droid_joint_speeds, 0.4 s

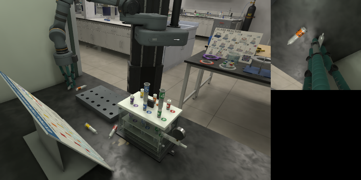R joints 98 -21 67 93 -5 29 -133, 123 -507 19, -1 10 -100, 73 -68 -7, 23. Torso joints 866. Camera 1062 -300 485, -86 17 -48, 17 98 5

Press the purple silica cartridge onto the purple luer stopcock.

[-0.18, 0.10, -0.15, -0.20, -0.21, 0.74, 0.14, 1.00, 0.000]
